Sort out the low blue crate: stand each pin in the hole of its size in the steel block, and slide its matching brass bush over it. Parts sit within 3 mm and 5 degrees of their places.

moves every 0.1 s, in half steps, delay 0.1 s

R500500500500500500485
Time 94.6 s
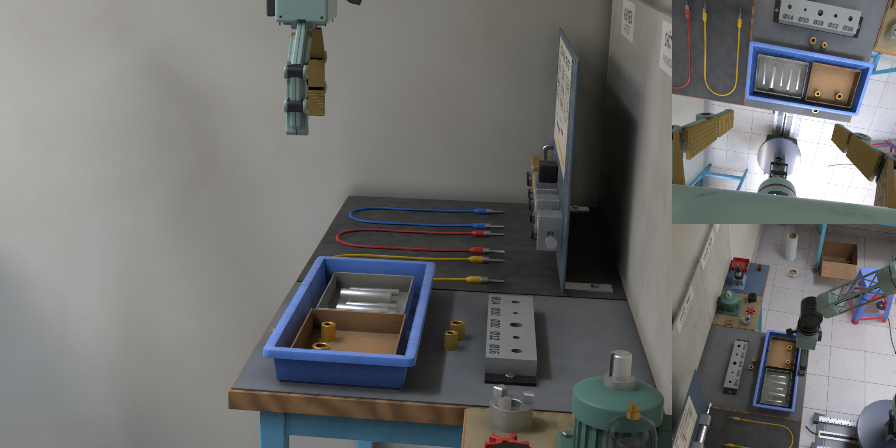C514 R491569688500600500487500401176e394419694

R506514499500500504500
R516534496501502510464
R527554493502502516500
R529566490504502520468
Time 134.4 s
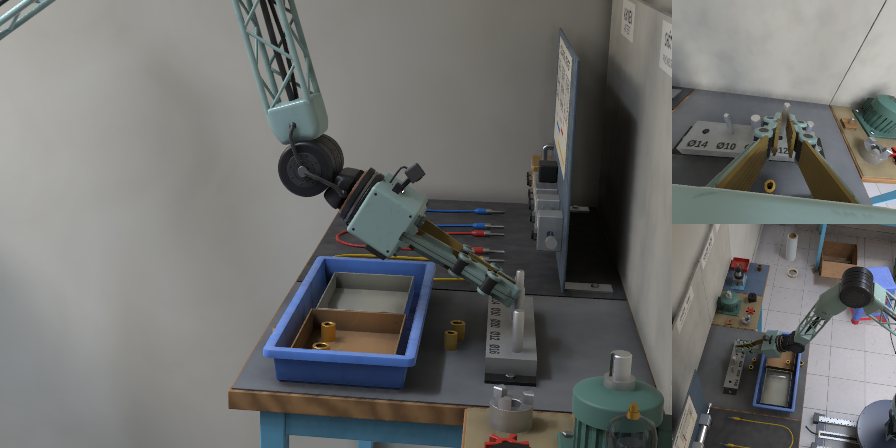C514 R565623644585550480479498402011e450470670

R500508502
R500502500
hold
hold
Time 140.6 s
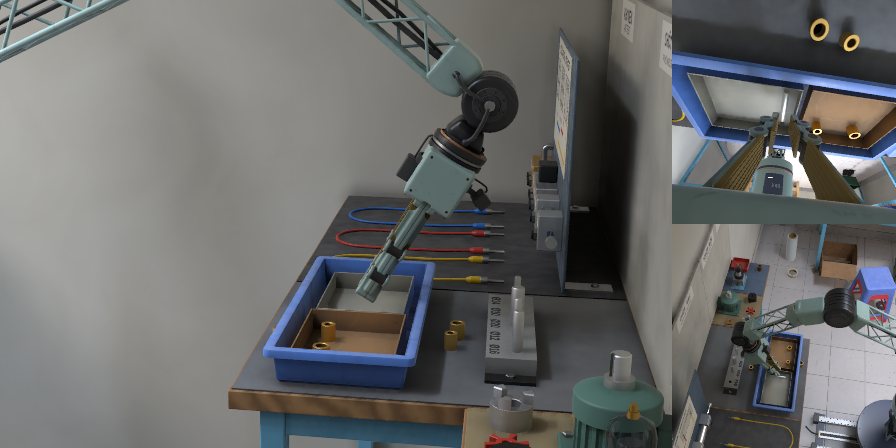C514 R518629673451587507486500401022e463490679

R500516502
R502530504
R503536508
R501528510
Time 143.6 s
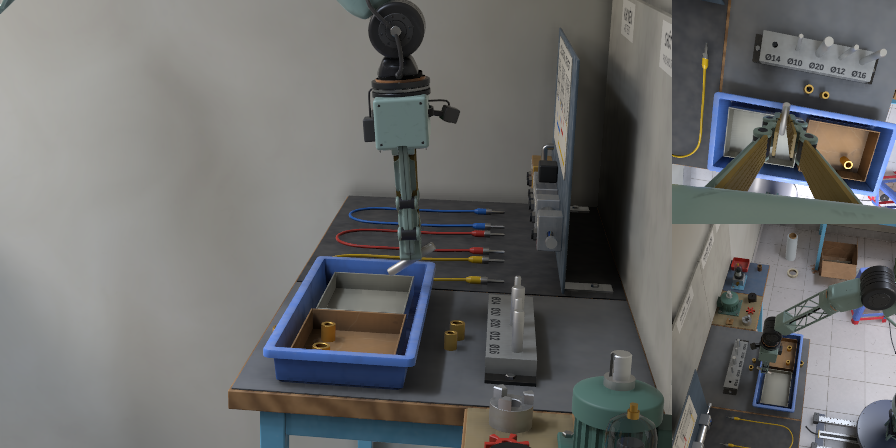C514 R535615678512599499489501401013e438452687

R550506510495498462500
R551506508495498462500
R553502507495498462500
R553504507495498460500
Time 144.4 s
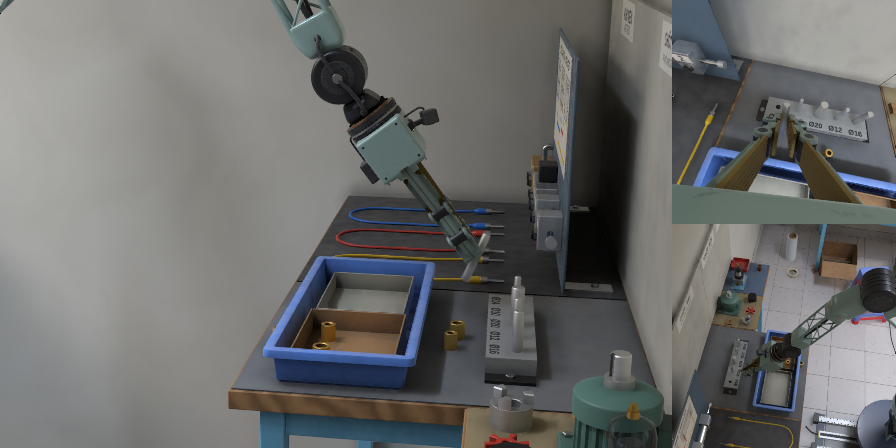C514 R557616682564577495492500400013e437452690

R554506509497498460500
R552512510497498462500
R551520508498498464500
R535530504497498474500
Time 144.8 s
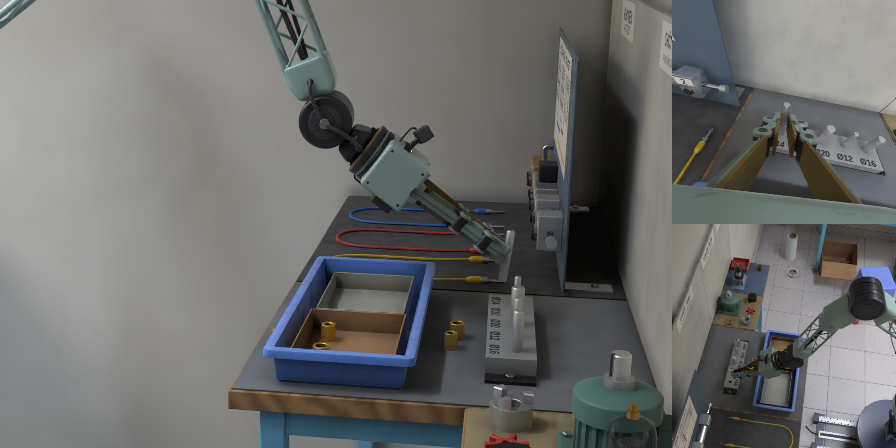C514 R569617684582557495494500400013e446461691

R514540500
R502534500
R500520500
hold
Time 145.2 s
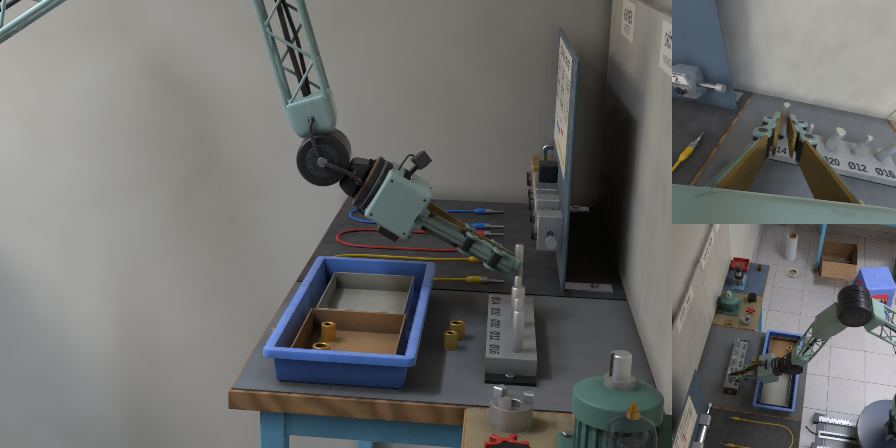C514 R572624684587550495494500400013e454472691

R500502500
hold
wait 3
R500500502
R500502502
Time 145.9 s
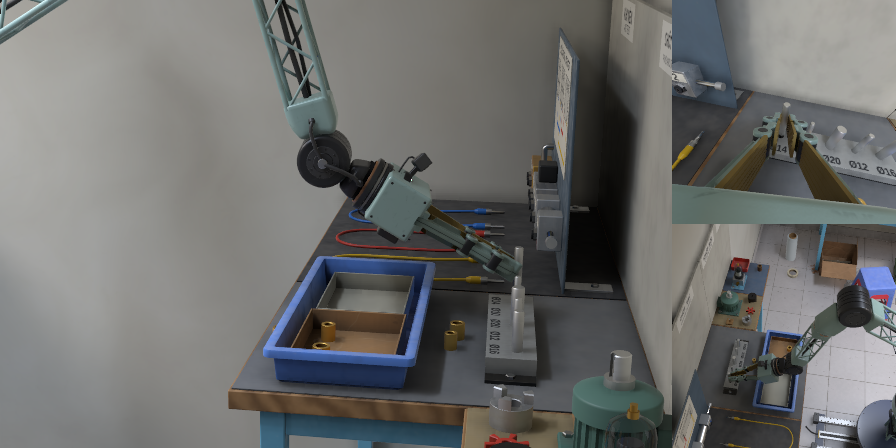C514 R572625684586550495494500400013e454473691

R500506500
R500508500
R500510500
R500510500
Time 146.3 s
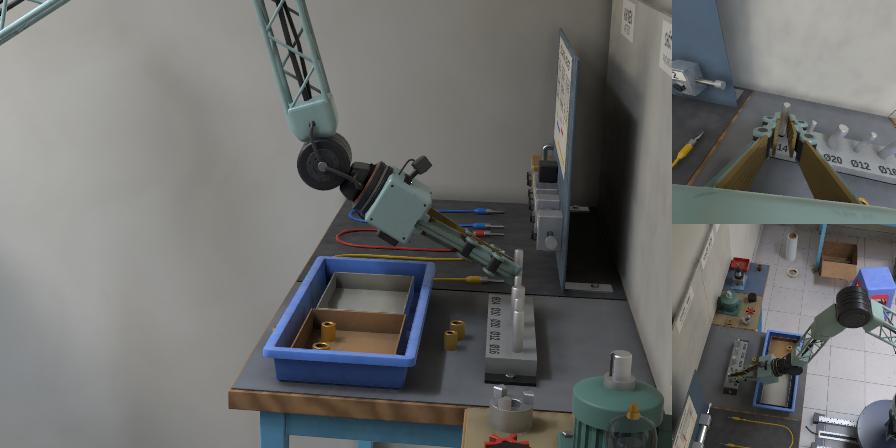C514 R572626685586550495494500400013e455474691

R500510500
R500512500
R500512500
R500512500
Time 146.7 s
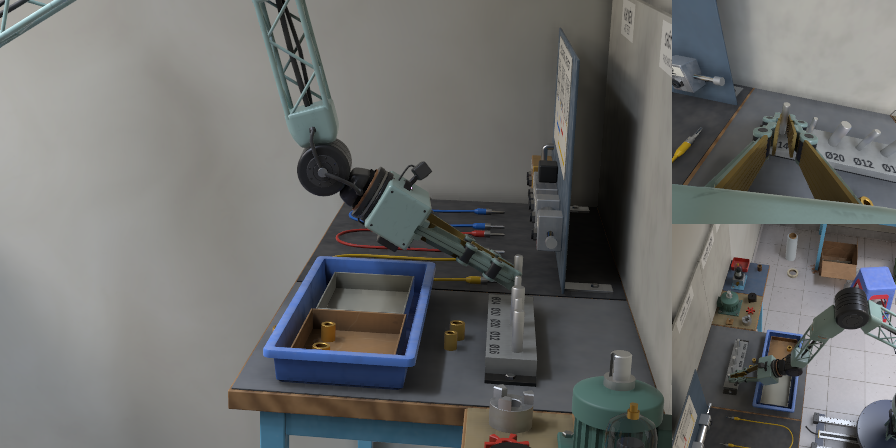C514 R572629685586550495494500400013e456476691

R498510500
R500510500
R500510500
R500510500
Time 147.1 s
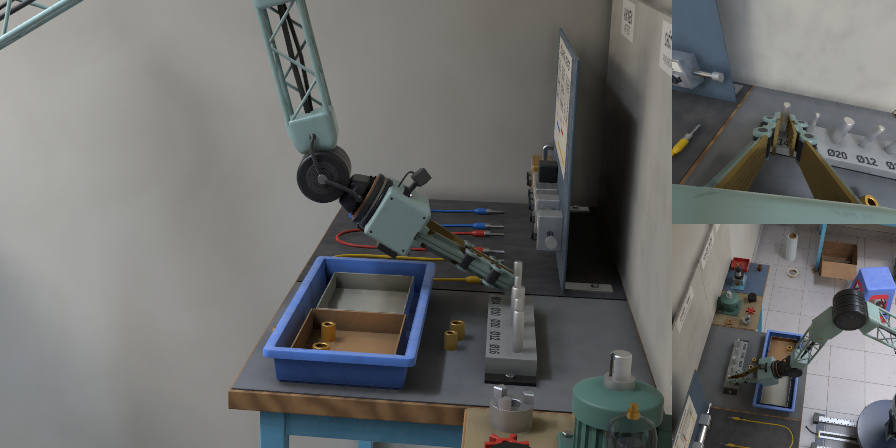C514 R572631685586550495494500400013e457478691

R500510500
hold
hold
R500500500500500500510
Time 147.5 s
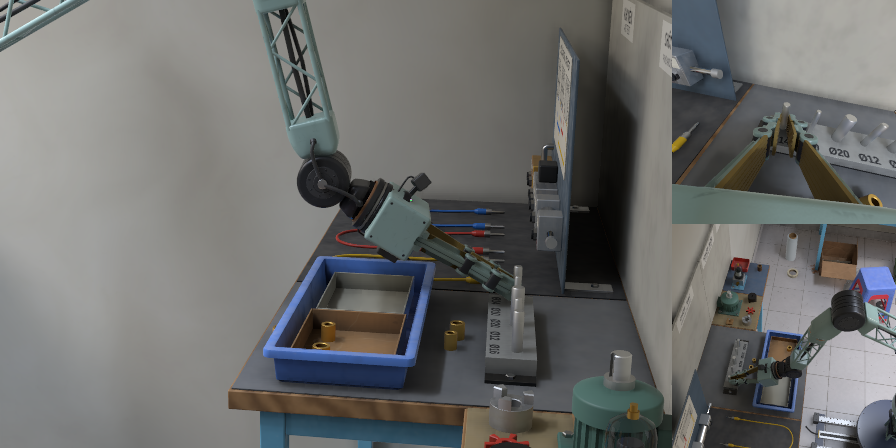C514 R572633685586550495494500400013e458479691

R500500500500500500508
hold
hold
hold
hold
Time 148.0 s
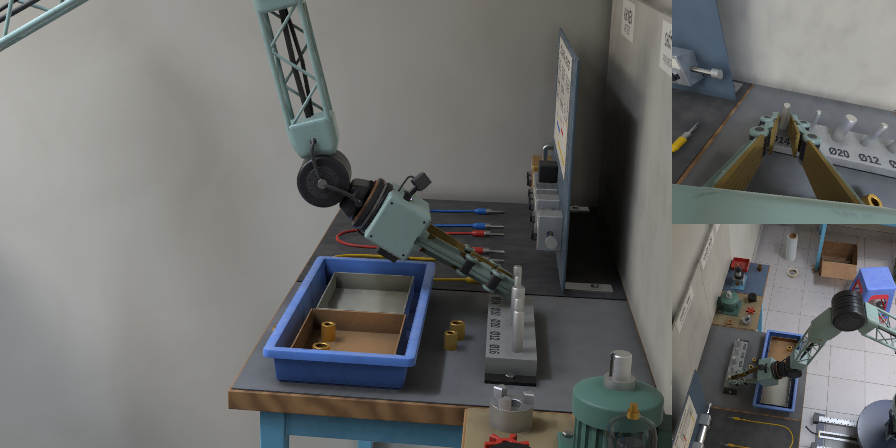C514 R572633685586550495494500400021e458479691

hold
R483484496499498506500
R469470492496498515500
R468472484493496523500
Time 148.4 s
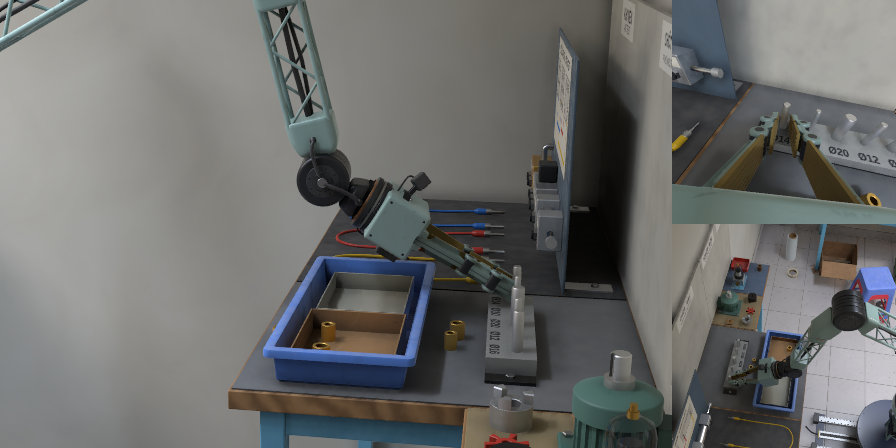C514 R571632684586551495495499400021e457477691

R477492479490494533500
R480500472491492537500
R479496474491490537505
R478498472493490539500
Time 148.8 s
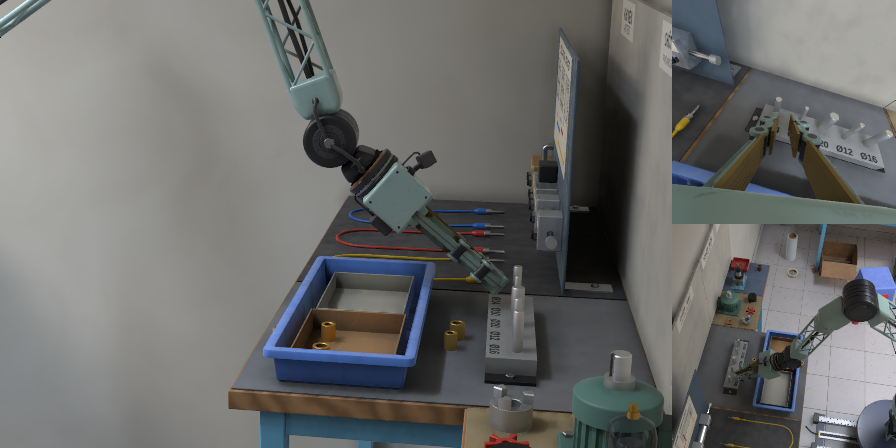C514 R565628680574567494500491400021e449466688

R478498472495490539500
R478498470495490537500
R480498472495490537506
R481498474496488537500
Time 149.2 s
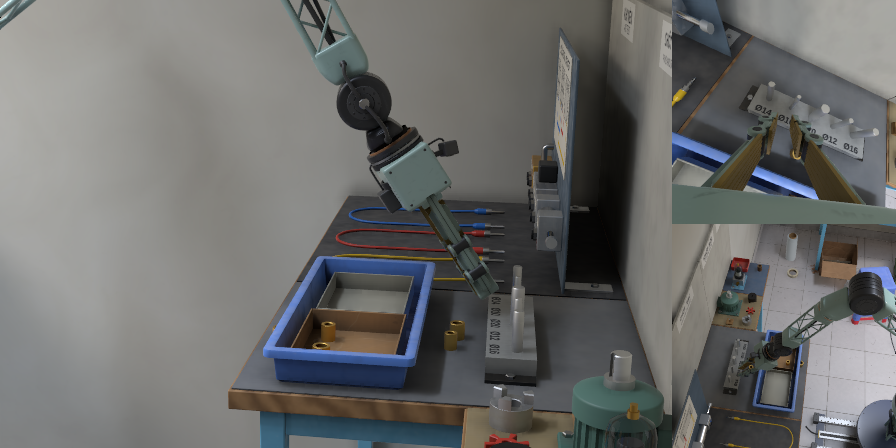C514 R560628673553585495511487402026e445462685

R480498472498488536500
R478500472498486536500
R481500474500486536500
R481502474502488536500
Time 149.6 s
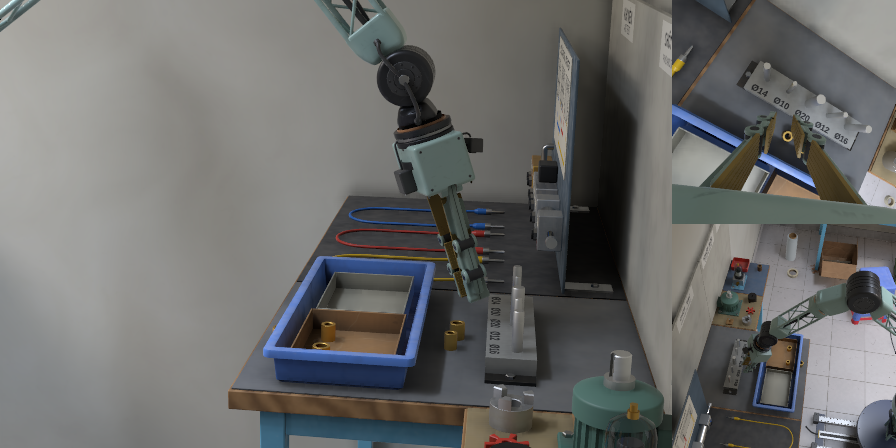C514 R556627667529596497525489404032e447464681

R481504476502488534500
R485516480503490528500
R490526487502494520500
R495524495501496510500
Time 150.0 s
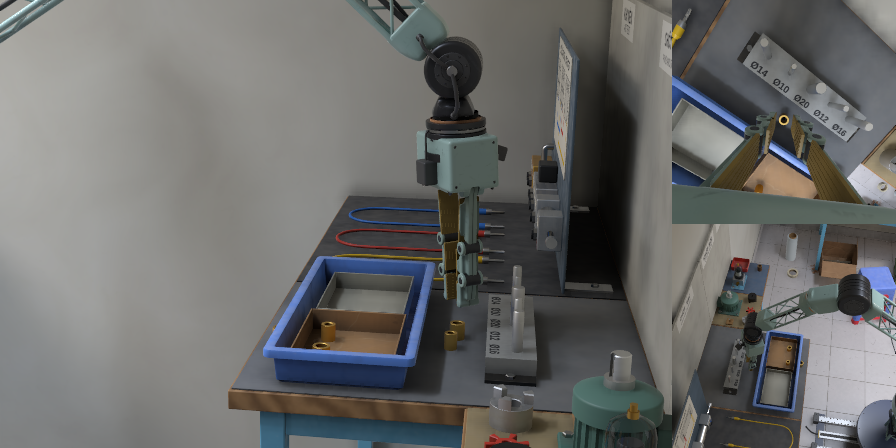C514 R551628662505600500535498406032e453474677

hold
hold
hold
hold
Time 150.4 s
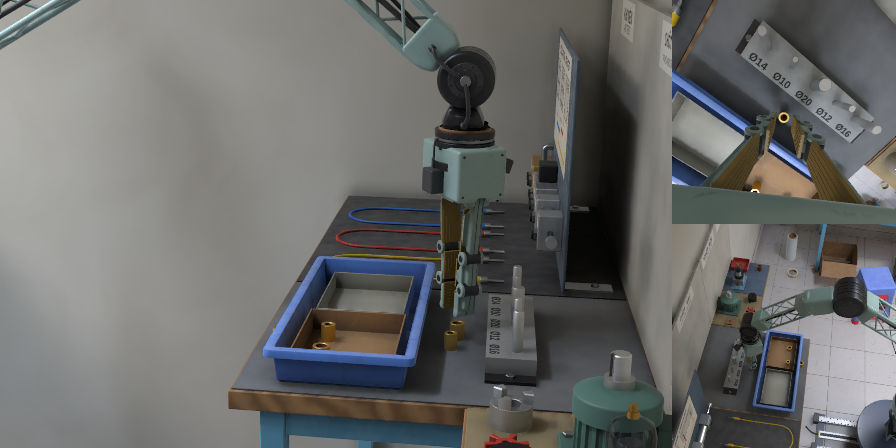C514 R551631661500600500537500407032e456478676

hold
R502514500
R502528500
R500534500
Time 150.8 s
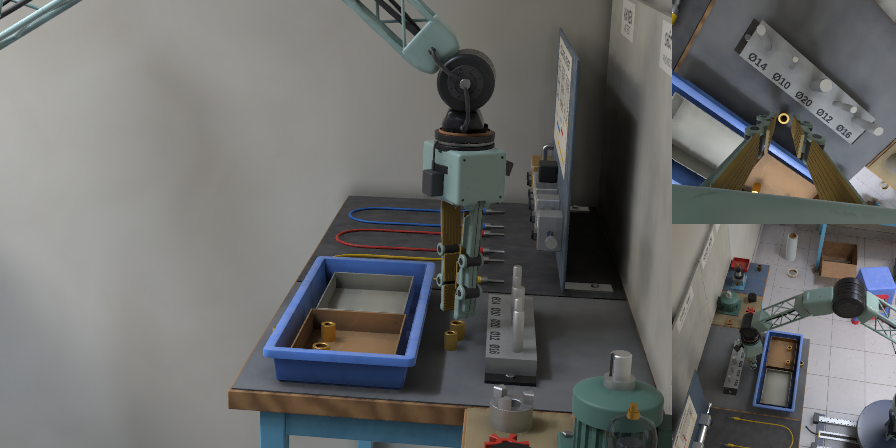C514 R551633661500600500537500407032e456478676

R498528500
R500524500
R502522500
R500514500
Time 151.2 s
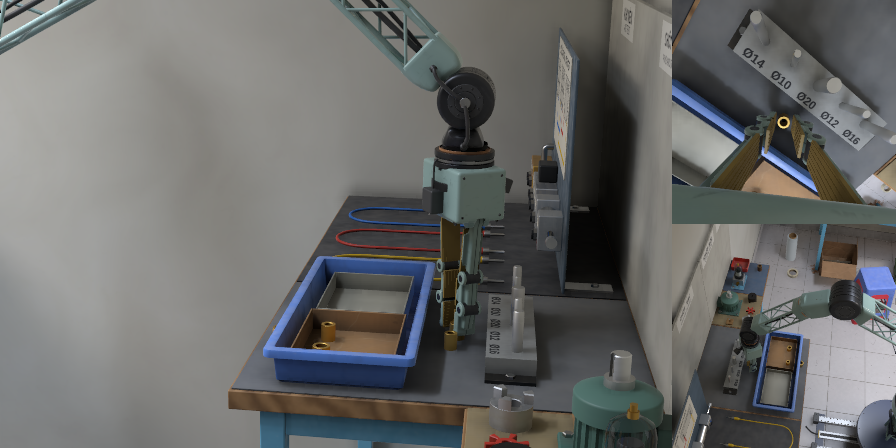C514 R551639661500600500537500407032e458482676

hold
hold
hold
R500500502500500500468
hold
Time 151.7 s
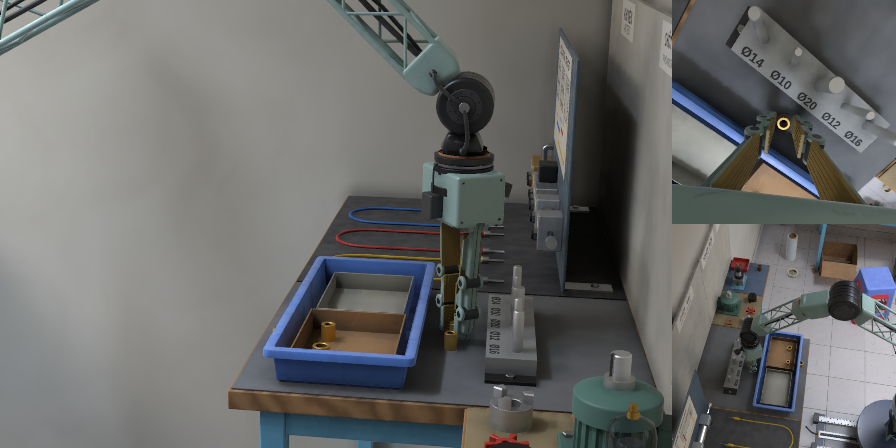C514 R551640661500600500537500407032e459483676

R500500500
hold
hold
hold
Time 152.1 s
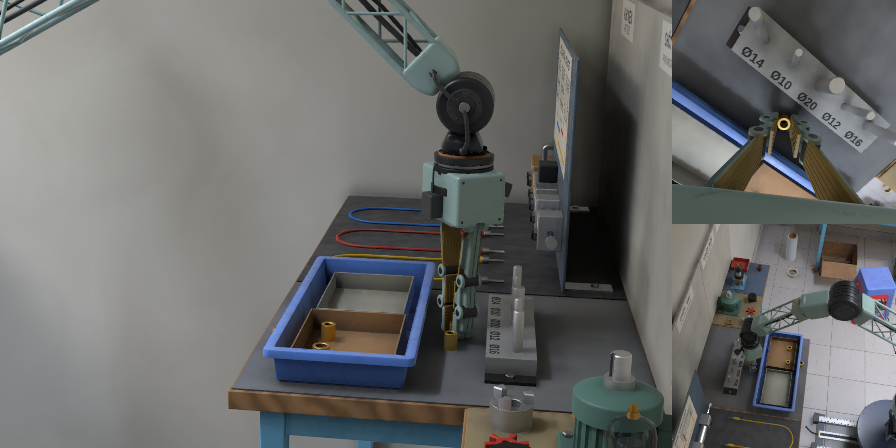C514 R551640661500600500537500407022e459483676

hold
hold
R500472500
R502442502
R513420510
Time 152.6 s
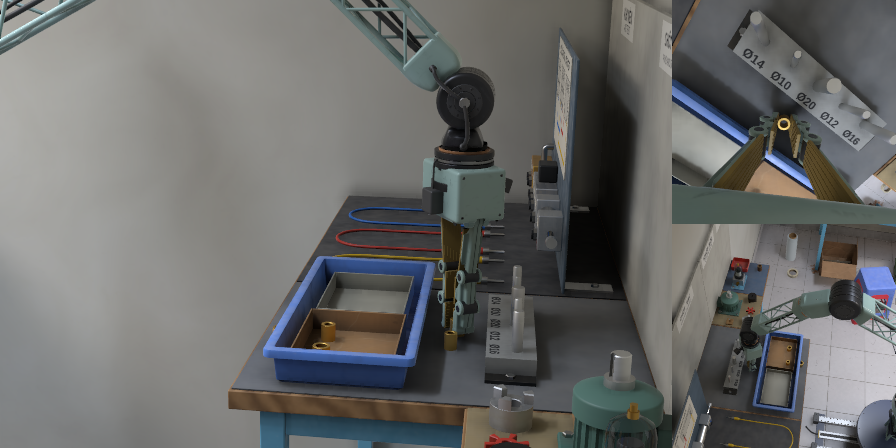C514 R551636661501600500537500407022e458482676

R529420523500498500500
R547432540498494500500
R561446551498492500500
R570462558500492500500
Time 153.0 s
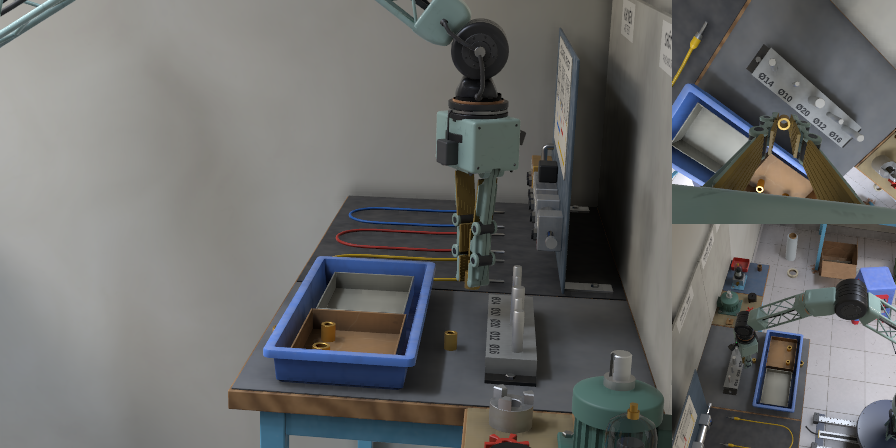C514 R559620668501600500539499408022e455476680

R572464558502494500500
R572466558502494498500
R565474554502494498500
R543504535500496498500
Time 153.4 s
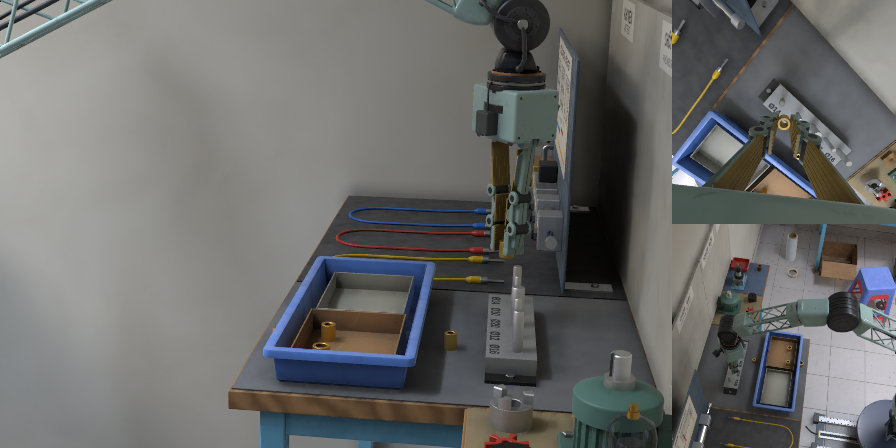C514 R573611681500600500544500410022e462486688

R518532514
R506532501
R500512498
hold
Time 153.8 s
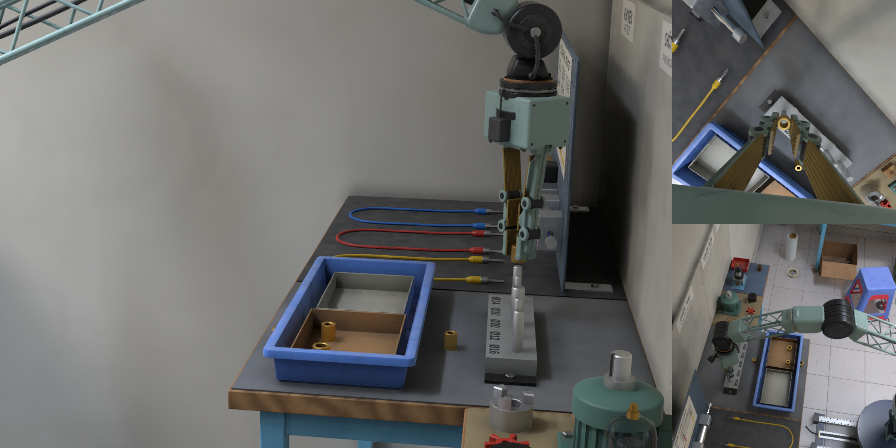C514 R577615684500600500545500411022e466493691

R500502500
hold
hold
R500506500
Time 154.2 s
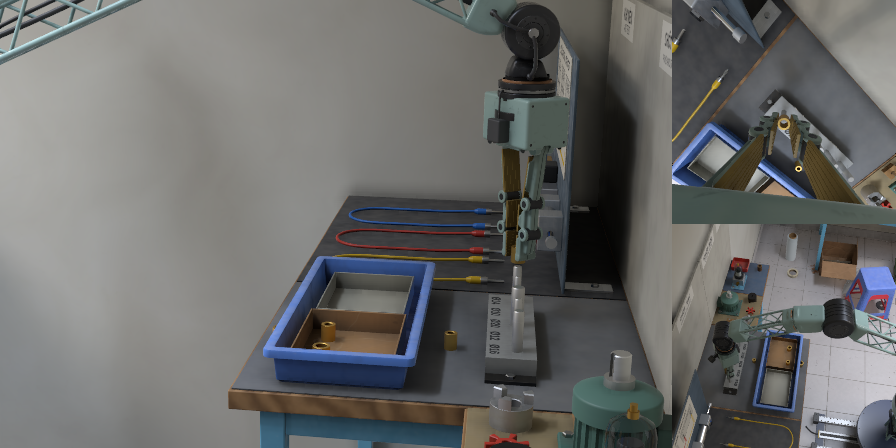C514 R577616684500600500545500411022e465492691

R500514500
R500520500
R500520500
R500524500
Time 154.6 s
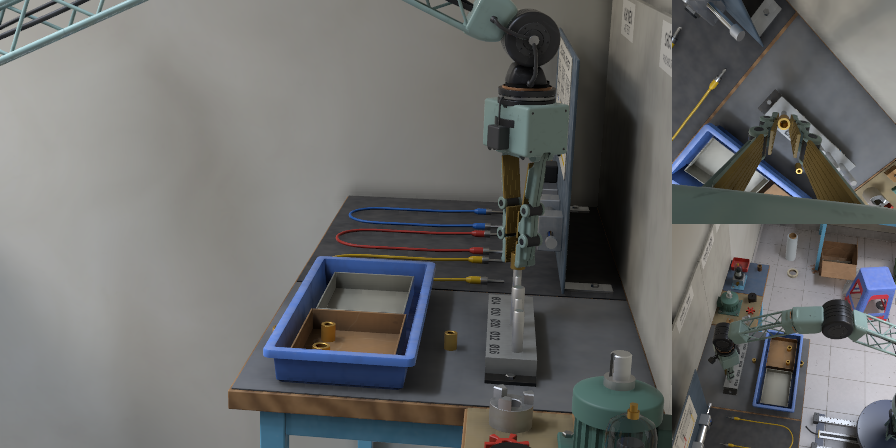C514 R577619684500600500545500411022e466494691

R500528500
R500530500
R500528500
R500528500
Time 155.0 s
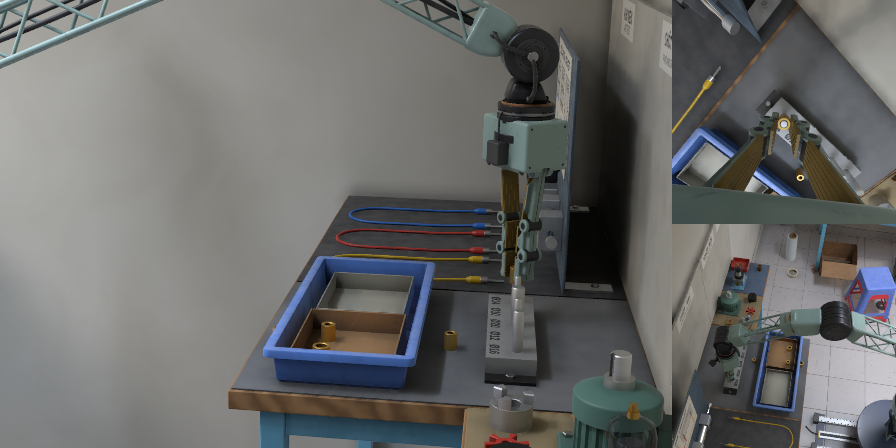C514 R577625684500600500545500411022e467496690

R500530500
R500530500
R500526500
R500512500
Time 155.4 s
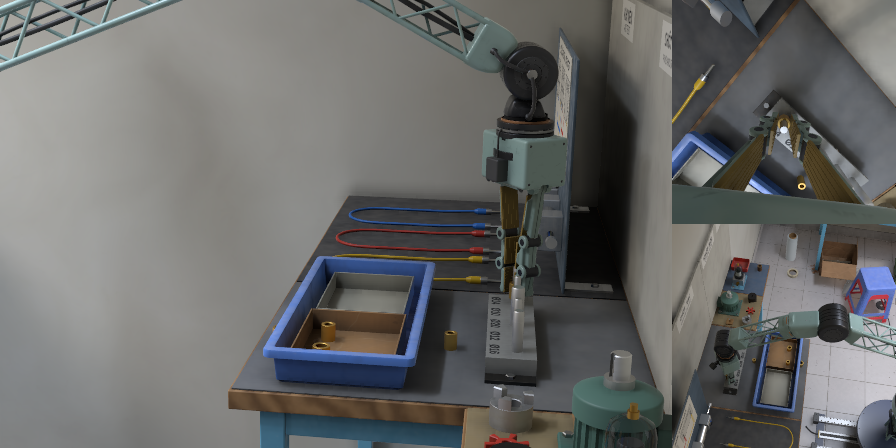C514 R577632684500600500545500411022e469500690

R500502500
hold
hold
R500500500500500500510
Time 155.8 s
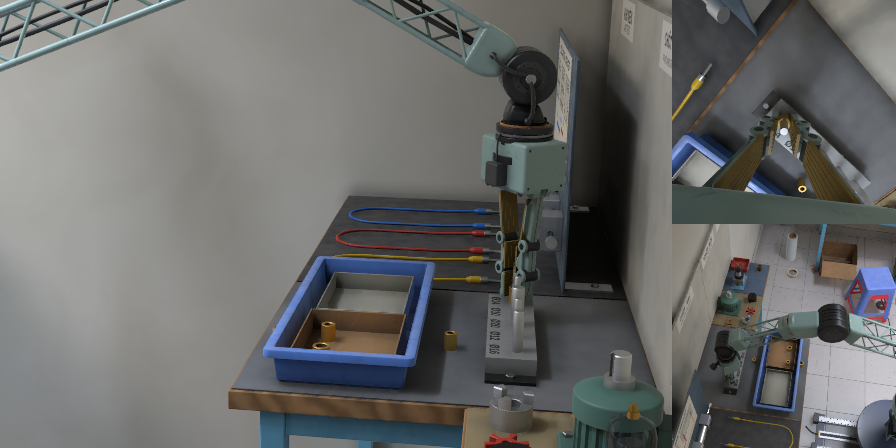C514 R577633684500600500545500411022e469500690

R500500500500500500508
hold
hold
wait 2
R500472500
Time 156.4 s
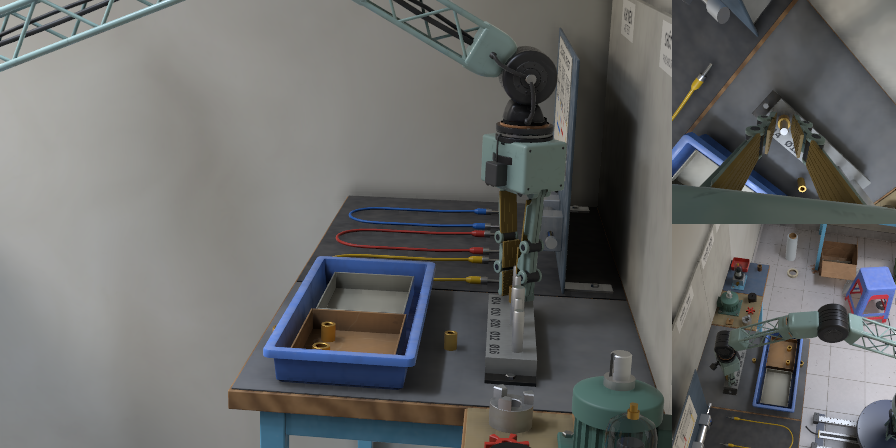C514 R577633684500600500545500411030e469500690

R500444500500500500497
R493418495500502496500
R486422484501506494500
R465444460501514496500
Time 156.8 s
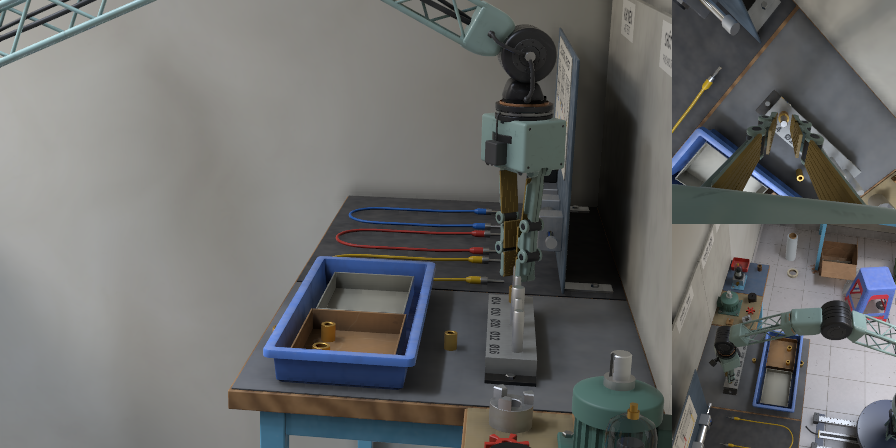C514 R577620683503600500544498410027e464489690

R446482440500518500500
R437514433500520504500
R437526433500520504500
R439534433500520504500
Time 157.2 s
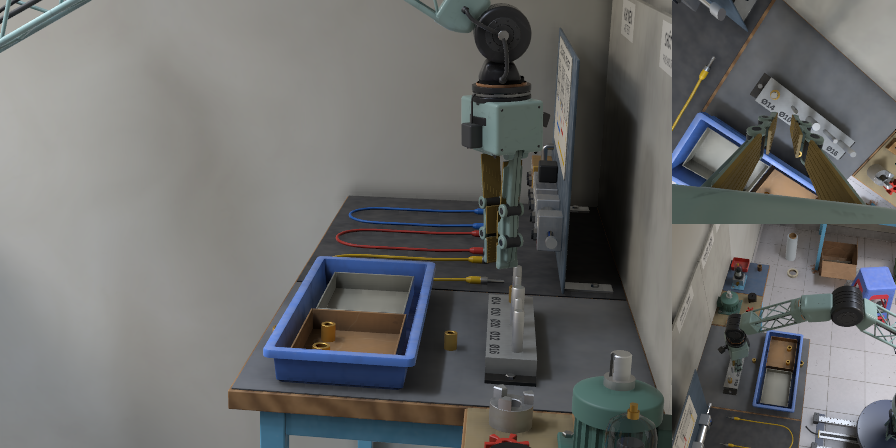C514 R567616672504600500533498405027e458479684

R437536431501520506500
R439532431500518504500
R442534437500518504500
R458536457499514504500
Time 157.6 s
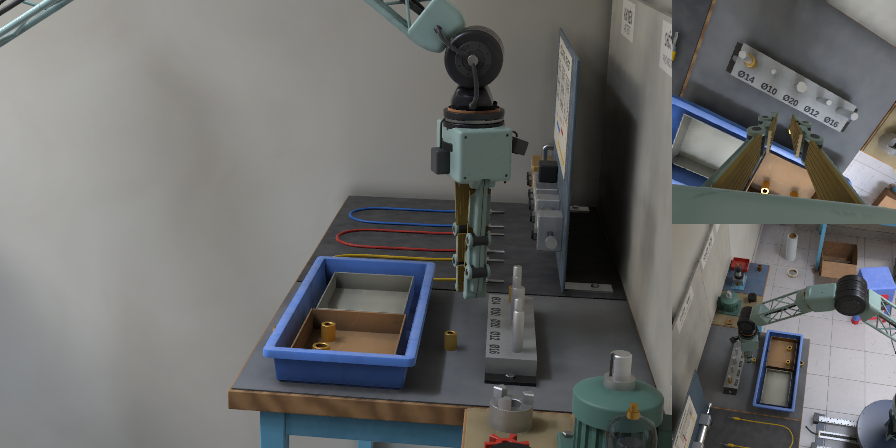C514 R552625655503600500516500401027e453475672

R479538476499508504500
R491524491
R498508496
hold
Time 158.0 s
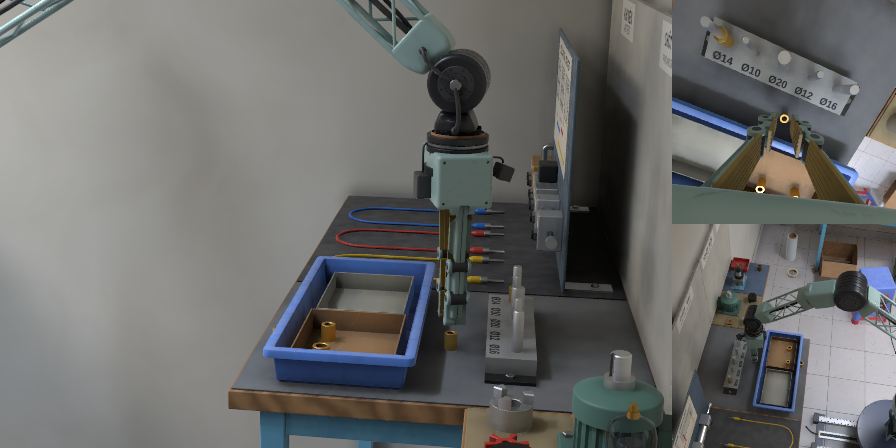C514 R547631650501600500511500401027e454476670

hold
R500514500500500502500
R500528500
R500534500
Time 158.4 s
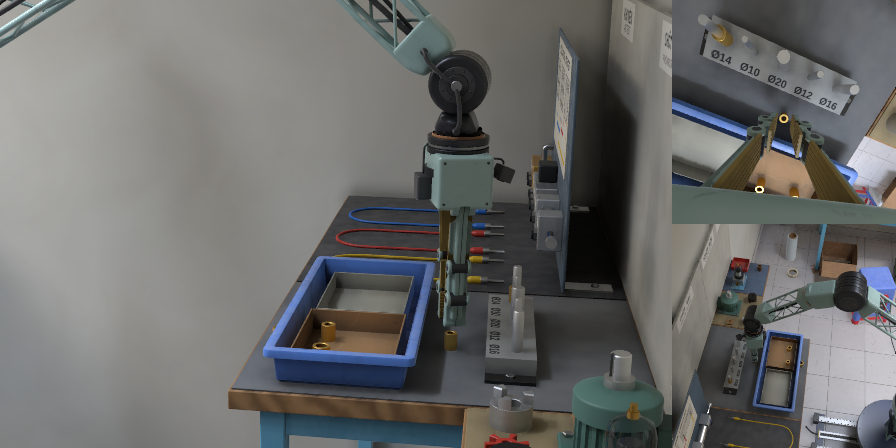C514 R547633650500600500511500401027e455479670

R500528500
R500524500
R500522500
R500512500
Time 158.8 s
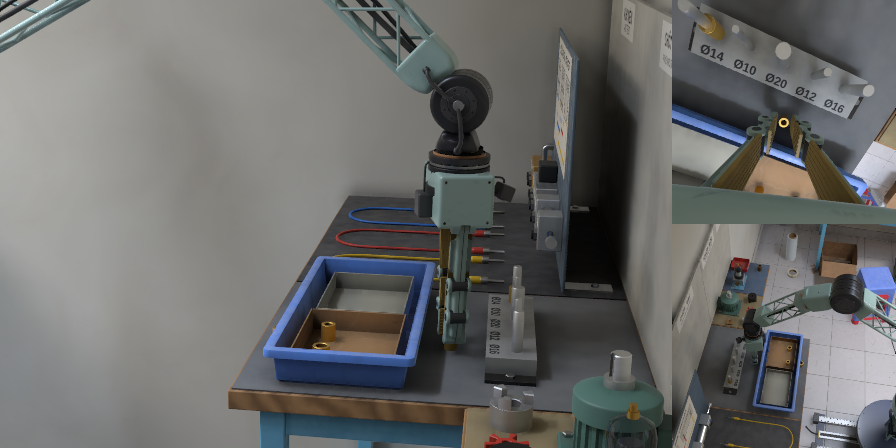C514 R547639650499600500511500401027e457481669

hold
hold
R498500500500500500473
hold
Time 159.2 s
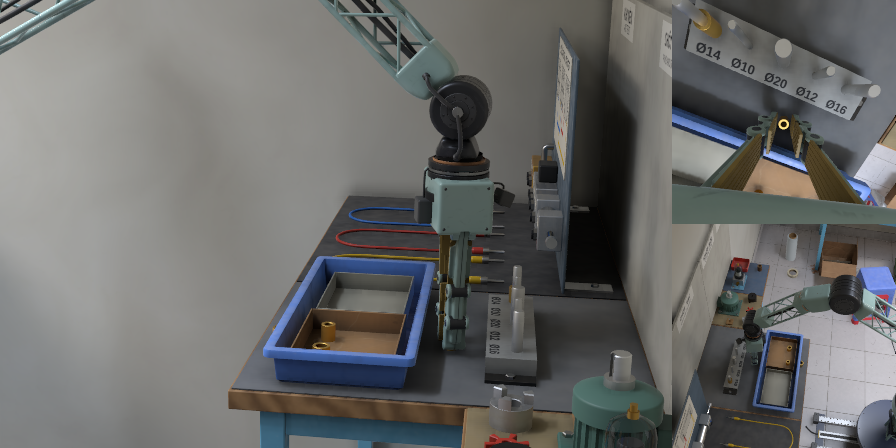C514 R547640650500600500511500401027e457482669

hold
hold
hold
hold
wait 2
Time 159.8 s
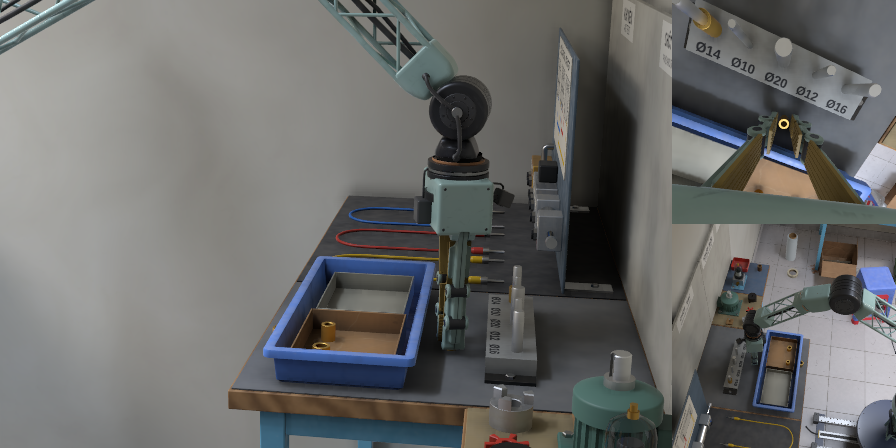C514 R547640650500600500511500401021e457482669

hold
hold
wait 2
R500468500500500498500
R504436501500496498500
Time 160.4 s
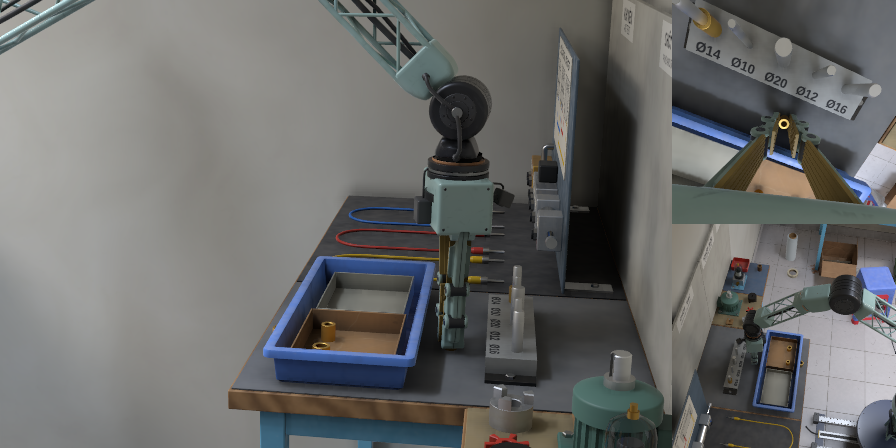C514 R547640650500600500511500401018e457482669

R518414512500486498500
R537420526500476500500
R553434538498468502500
R564454544498464502500
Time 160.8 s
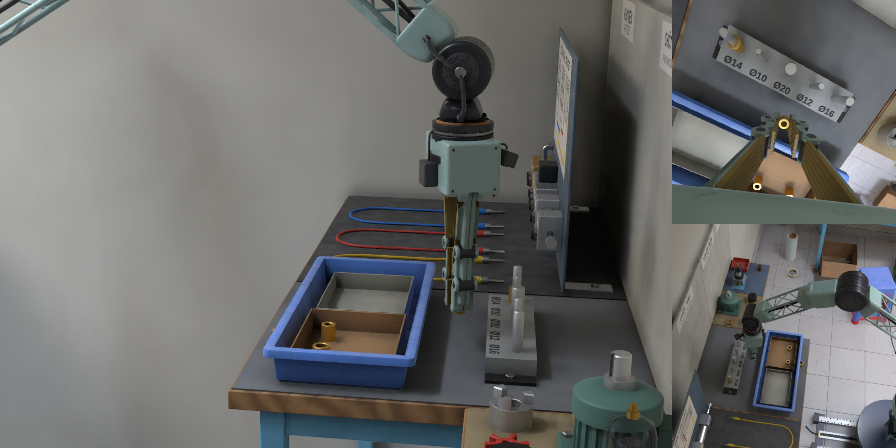C514 R551624653502600500521500402018e453475672

R568466548500464502500
R570466548500464500500
R571466550500462498500
R566476546500464498500
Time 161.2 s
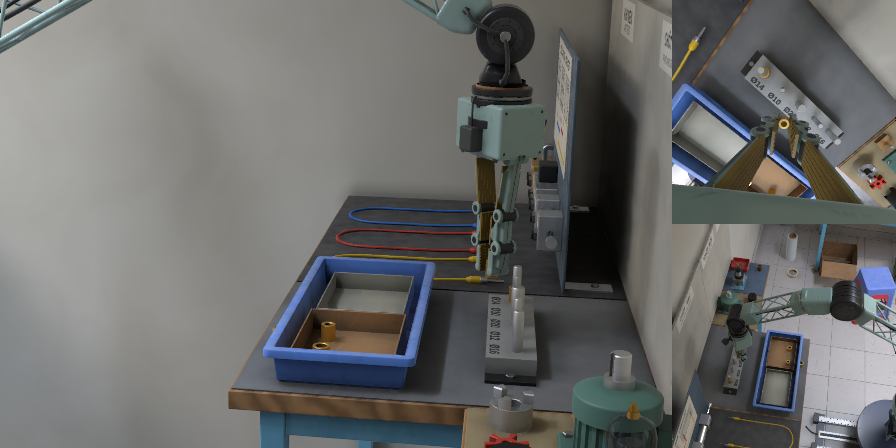C514 R565614663499600500547500412018e459482679

R544504531502476498500
R522532513502490498500
R506532503
R500514502
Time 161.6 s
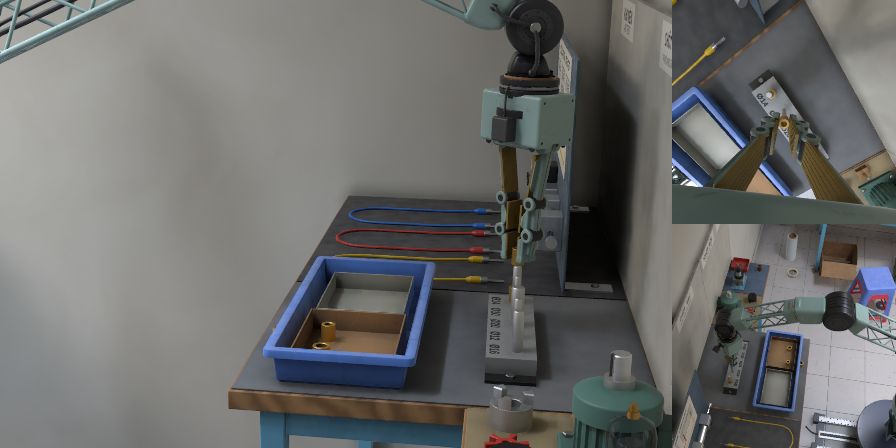C514 R575614670499600499562500422018e464492683

R500502500
hold
hold
hold
